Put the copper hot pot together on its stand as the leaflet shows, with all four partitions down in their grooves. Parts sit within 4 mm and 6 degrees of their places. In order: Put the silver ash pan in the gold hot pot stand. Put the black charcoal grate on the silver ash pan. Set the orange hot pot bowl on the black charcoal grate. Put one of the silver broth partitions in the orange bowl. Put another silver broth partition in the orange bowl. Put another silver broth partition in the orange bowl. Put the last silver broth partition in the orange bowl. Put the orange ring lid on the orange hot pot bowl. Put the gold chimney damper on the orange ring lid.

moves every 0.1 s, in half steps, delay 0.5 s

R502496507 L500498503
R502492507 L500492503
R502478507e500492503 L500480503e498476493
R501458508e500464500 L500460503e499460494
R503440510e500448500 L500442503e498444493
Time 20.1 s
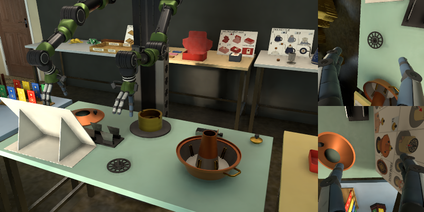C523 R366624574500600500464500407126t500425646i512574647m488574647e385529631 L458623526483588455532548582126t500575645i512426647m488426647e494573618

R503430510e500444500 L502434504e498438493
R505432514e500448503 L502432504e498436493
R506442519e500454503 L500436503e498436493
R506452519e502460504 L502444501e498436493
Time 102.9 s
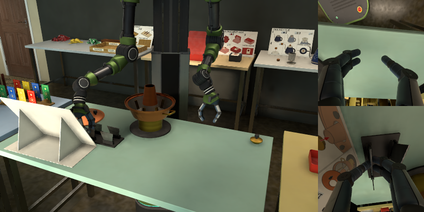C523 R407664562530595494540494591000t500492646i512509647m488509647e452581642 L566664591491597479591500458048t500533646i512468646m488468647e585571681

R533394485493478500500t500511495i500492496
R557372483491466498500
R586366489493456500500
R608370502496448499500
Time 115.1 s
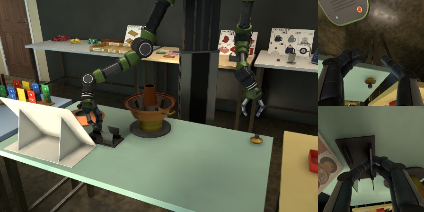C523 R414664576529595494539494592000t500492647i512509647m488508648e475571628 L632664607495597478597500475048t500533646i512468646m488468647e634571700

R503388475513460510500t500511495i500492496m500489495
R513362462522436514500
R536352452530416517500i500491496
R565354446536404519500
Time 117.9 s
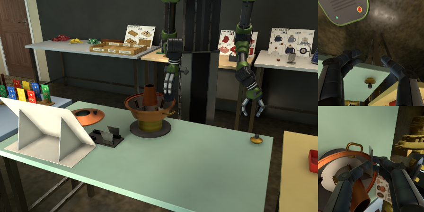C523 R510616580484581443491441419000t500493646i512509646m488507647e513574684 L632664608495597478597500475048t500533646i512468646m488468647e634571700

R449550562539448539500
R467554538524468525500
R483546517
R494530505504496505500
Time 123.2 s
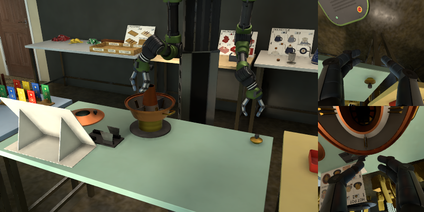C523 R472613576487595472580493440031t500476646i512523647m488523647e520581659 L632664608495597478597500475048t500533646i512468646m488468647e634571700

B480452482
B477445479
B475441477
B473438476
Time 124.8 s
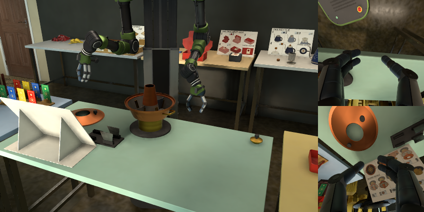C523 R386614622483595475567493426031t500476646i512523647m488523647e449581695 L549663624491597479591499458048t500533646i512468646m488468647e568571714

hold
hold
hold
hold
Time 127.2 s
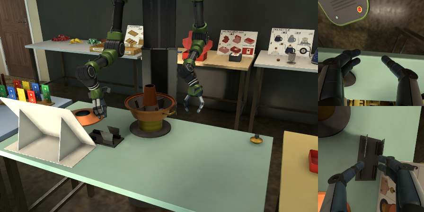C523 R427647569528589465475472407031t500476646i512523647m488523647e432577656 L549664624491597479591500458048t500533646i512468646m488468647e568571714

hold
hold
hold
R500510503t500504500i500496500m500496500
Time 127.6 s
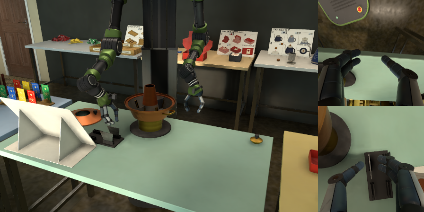C523 R439653565537589475456493411031t500476646i512523647m488523647e430572642 L549664624491597480591500458048t500533646i512468646m488468647e568571714

R500524503498500499500t500505500i500495500m500495500
R502538504t500505500i500495500m500495500
R500544503t500505500i500495500m500495500
R500540503t500505500i500495500m500495500
R499534502t500505500i500495500m500495500
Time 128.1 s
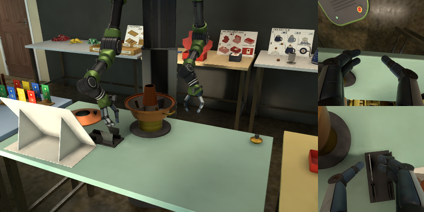C523 R439654565538589475456493411031t500476646i512523647m488523647e430571641 L549664624491597479591500458048t500533646i512468646m488468647e568571714

R500520500500500500500t500505500i500495500m500495500
Rt500505500i500495500m500495500
Rt500505500i500495500m500495500
R500498503t500505500i500495500m500495500
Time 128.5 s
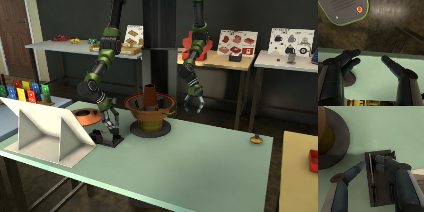C523 R439659565538589474456493411020t500481646i512518647m488518647e429570639 L549664624491597479591500458048t500533646i512468646m488468647e568571714

Rt500505500i500495500m500495500
Rt500505500i500495500m500495500
Rt500503499i500498499m500498499
Rt500506496i500495497m500495497
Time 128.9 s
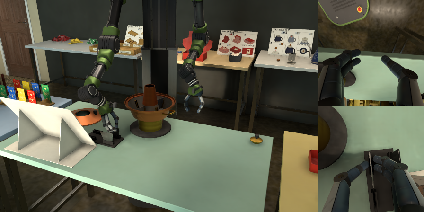C523 R439664565539589474455493411009t500487646i512512647m488512647e428568635 L549664624491597479591500458048t500533646i512468646m488468647e568571714

R500492503t500510494i500493496m500493496
R500476500i500492496m500492496
R507456498497492500500t500510496
R519440491492478504500
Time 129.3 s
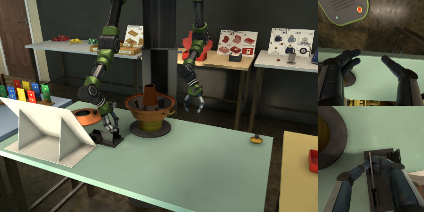C523 R439664565539589474456493411000t500491646i512508647m488508647e428568635 L549664624491597479591500458048t500533646i512468646m488468647e568571714

R536430482485454507500
R555424469476428512500
R566420457469408515500
R572416449463398517500
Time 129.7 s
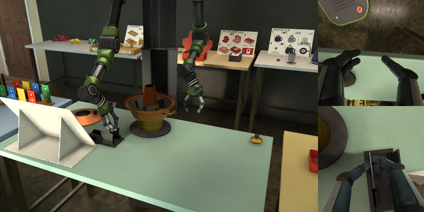C523 R439663565539589474456493411000t500492645i512508646m488508646e429568636 L549664624491597480591500458048t500533646i512468646m488468647e568571714

R574410447460394517500
R575408449460394517500
R579408461463392520500
R581408471467392521500
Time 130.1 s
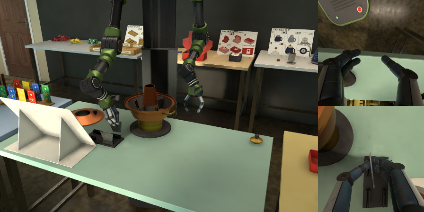C523 R445651562541588477482483403000t500492645i512508646m488508646e434569637 L549664624491597479591500458048t500533646i512468646m488468647e568571714

R587414490473390523500
R591422508481390523500
R597434527488388526500
R600448546497388528500
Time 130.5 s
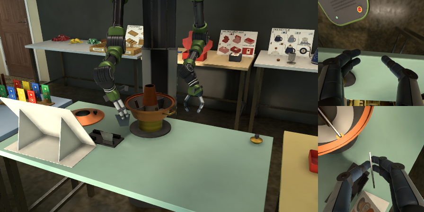C523 R456639554545588482534465413000t500492645i512508646m488508646e439568634 L549664624491597480591500458048t500533646i512468646m488468647e568571714

R601464562505390531500
R600482574512392534500
R594498585520394537500
R588512597527396540500
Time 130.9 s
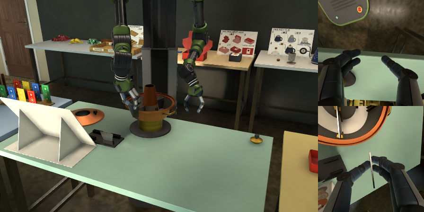C523 R469624551541591495581461456000t500492645i512508646m488508646e448566632 L549664624491597479591500458048t500533646i512468646m488468647e568571714

R574524599532406541500
R557536594531420538500
R538544573526442529500
R520550547517466517500
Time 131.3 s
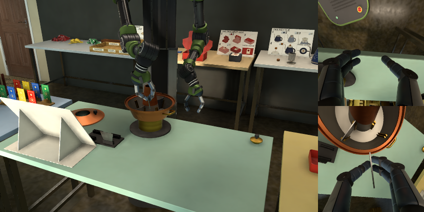C523 R487618561518597519595478521000t500492645i512508646m488508646e463566635 L549664624491597480591500458048t500533646i512468646m488468647e568571714

R508542523
hold
R498510503
hold
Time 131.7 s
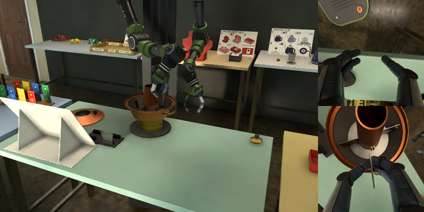C523 R499622577482592535576491564000t500492645i512508646m488508646e473565640 L549664624491597479591500458048t500533646i512468646m488468647e568571714

hold
hold
hold
R499498502
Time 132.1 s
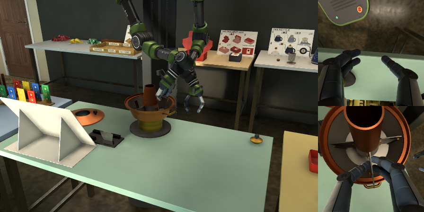C523 R500628581473588538569491571000t500492645i512508646m488508646e475564640 L549664624491597479591500458048t500533646i512468646m488468647e568571714

hold
R496498502
hold
hold
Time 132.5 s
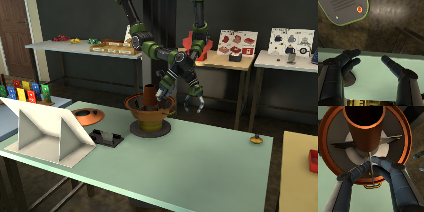C523 R500628581473589538570491571000t500492645i512508646m488508646e475565640 L549664624491597479591500458048t500533646i512468646m488468647e568571714

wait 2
R498504503499498502500
R496510505498498503500
R494518505498498503500
R492522507498498503500
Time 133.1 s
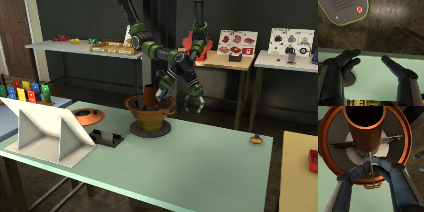C523 R500628581473589538570491571000t500492645i512508646m488508646e474565640 L549664624491597479591500458048t500533646i512468646m488468647e568571714

R494526505
R494530505
R495532504
R495532504
R498530503
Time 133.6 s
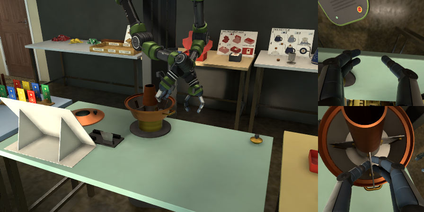C523 R499630582471588537569492572000t500492645i512508646m488508646e475565641 L549664624491597480591500458048t500533646i512468646m488468647e568571714

R498530503
R498528503
R496526505
hold
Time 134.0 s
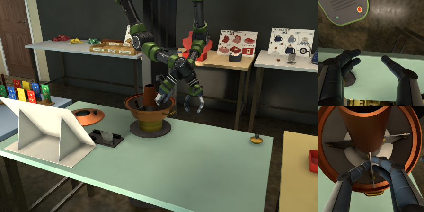C523 R499636582470588536569493572000t500492645i512508646m488508646e475565641 L549664624491597479591500458048t500533646i512468646m488468647e568571714

R498508503
hold
hold
hold
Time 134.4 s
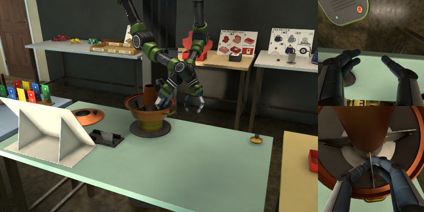C523 R498641582470588536569493572000t500492645i512508646m488508646e476564640 L549664624491597479591500458048t500533646i512468646m488468647e568571714

Rt500507497i500494498m500494498
R499494502t500502499i500498499m500498499
R497482500t500499500i500501500m500501500
R497466500t500498500i500502500m500502500
R495448494498498499500t500497500i500503500m500503500
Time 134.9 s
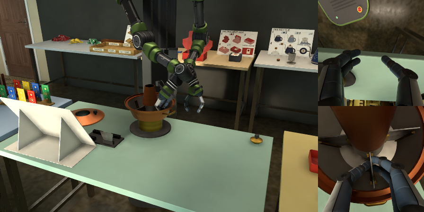C523 R498642583471588536569493572000t500492645i512508646m488508646e476563639 L549664624491597480591500458048t500533646i512468646m488468647e568571714

R489432484497496498500t500496500i500504500m500504500
R470420453494492491500t500488500i500512500m500512500
R445418422490486483500t500487500i500512500m500512500
R408432399488480479500t500490500
R376454391487474478500
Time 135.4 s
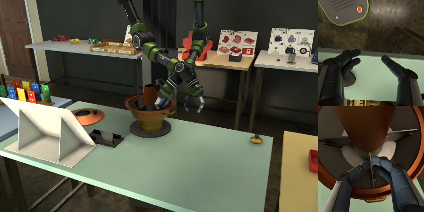C523 R498639582471589536569493572002t500490645i512509647m488509647e475564640 L549664624491597480591500458048t500533646i512468646m488468647e568571714

R349486401486472475500
R336514416486472472500
R328540433485474467500
R328558447483474460500
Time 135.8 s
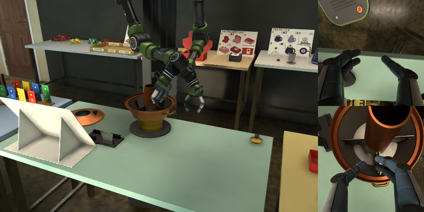C523 R493627574474591531564492576024t500479645i512520646m488520647e471566641 L549664624491597479591500458048t500533646i512468646m488468647e568571714

R330576464477480451500
R338590477470486443500
R359598493463498443500
R388600504462506450500
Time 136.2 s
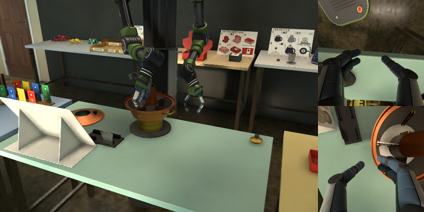C523 R470625557485596522550489586030t500476645i512523646m488523647e459570640 L549664624491597480591500458048t500533646i512468646m488468647e568571714

R428588509471510466500
R463570510
R488544506493504492500
R498522503497502498500
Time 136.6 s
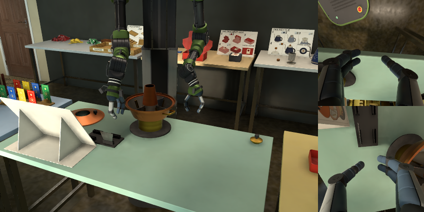C523 R443638550510599510537487592030t500476645i512523646m488523647e444574646 L549664624491597479591500458048t500533646i512468646m488468647e568571714

hold
hold
hold
hold
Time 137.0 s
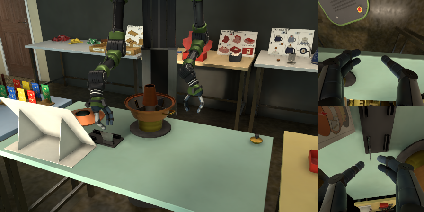C523 R432651550529596495539493592030t500476645i512523646m488523647e436577652 L549664624491597479591500458048t500533646i512468646m488468647e568571714

R502512504t500505500i500495500m500495500
R505526504
R505540504t500505500m500495500
R503546502t500505500i500495500m500495500
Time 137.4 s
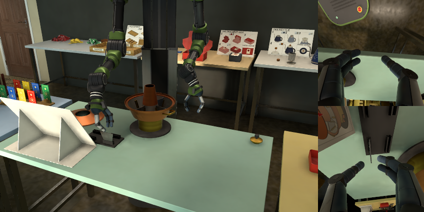C523 R432653550530595494539494592030t500476645i512523646m488523647e436577652 L549664624491597480591500458048t500533646i512468646m488468647e568571714

R500544503t500505500i500495500m500495500
R500536503500500500500t500505500i500495500m500495500
R500522503t500505500i500495500m500495500
Rt500505500i500495500m500495500
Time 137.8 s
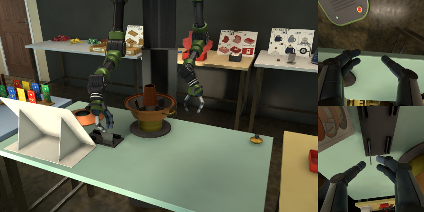C523 R432657550530595494539494592021t500481645i512518646m488519647e436576651 L549664624491597479591500458048t500533646i512468646m488468647e568571714

Rt500505500i500495500m500495500
Rt500505500i500495500m500495500
Rt500505500i500495500m500495500
Rt500501500i500495500m500495500
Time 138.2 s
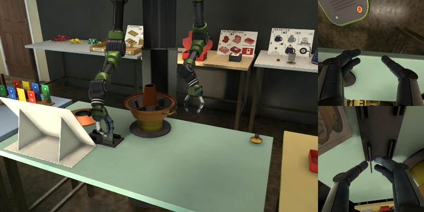C523 R432663551530595494539493592010t500486645i512513647m488513647e435575649 L549664624491597479591500458048t500533646i512468646m488468647e568571714

Rt500504498i500497498m500497498
Rt500508496i500495497m500494497
Rt500512494i500493496m500493496
R502500501
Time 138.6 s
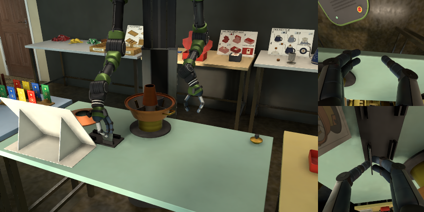C523 R432664551530595494539494592001t500491646i512509647m488509647e435575649 L549664624491597479591500458048t500533646i512468646m488468647e568571714

Rm500492496
Ri500492497
hold
hold
